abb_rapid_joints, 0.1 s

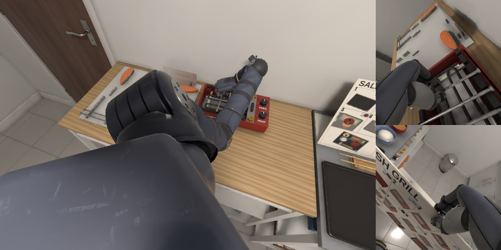R joints -4 124 7 125 93 -68 85, 416 -375 384, -16 14 -98, 73 -65 -21, 0, tips 15 39 125, 22 54 125, 5 50 126, -12 46 121, -27 50 109. L joints 29 11 37 77 -49 -112 92, 399 562 96, 0 -1 -100, 82 -57 0, 0, tips 15 -39 124, 16 -55 125, 7 -44 65, -10 -43 57, -22 -42 52. Torso joints 847. Base. Head 73 56. Camera 71 68 696, 17 53 -83, 95 -30 0
T_ROB_R: MoveAbsJ [-4.3,124.1,6.8,125.4,93.2,-68.1,85.0], vmax, fine, tool0;
T_ROB_R: g_MoveTo 0.0;
T_ROB_R: Set_thumb [15.4,38.9,124.6];
T_ROB_R: Set_index [21.6,53.8,125.0];
T_ROB_R: Set_middle [4.7,50.1,126.2];
T_ROB_R: Set_ring [-12.3,46.0,121.2];
T_ROB_R: Set_little [-27.5,49.6,108.7];
T_ROB_L: MoveAbsJ [29.4,10.7,37.1,76.6,-48.6,-112.0,91.7], vmax, fine, tool0;
T_ROB_L: g_MoveTo 0.0;
T_ROB_L: Set_thumb [15.3,-38.5,124.4];
T_ROB_L: Set_index [16.2,-54.7,125.4];
T_ROB_L: Set_middle [6.6,-44.4,64.7];
T_ROB_L: Set_ring [-10.4,-42.7,57.1];
T_ROB_L: Set_little [-22.0,-41.7,52.0];
Set_torso [846.6];
Set_base [0.0,0.0,0.0];
Set_head [72.5,56.0];

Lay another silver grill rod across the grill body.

T_ROB_R: MoveAbsJ [-4.2,124.1,6.8,125.4,93.3,-68.2,84.9], vmax, fine, tool0;
T_ROB_R: Set_thumb [14.4,54.6,118.7];
T_ROB_R: Set_index [20.3,44.9,121.4];
T_ROB_R: Set_middle [4.1,45.1,123.9];
T_ROB_R: Set_ring [-11.3,43.0,119.7];
T_ROB_R: Set_little [-27.5,49.5,108.6];
T_ROB_L: MoveAbsJ [29.5,10.7,37.3,76.5,-48.6,-112.0,92.0], vmax, fine, tool0;
T_ROB_L: Set_thumb [16.6,-45.7,122.3];
T_ROB_L: Set_index [17.4,-47.2,123.5];
T_ROB_L: Set_middle [6.5,-44.3,64.5];
T_ROB_L: Set_ring [-10.1,-42.0,57.2];
T_ROB_L: Set_little [-21.5,-41.3,52.4];
Set_base [0.0,0.2,0.0];
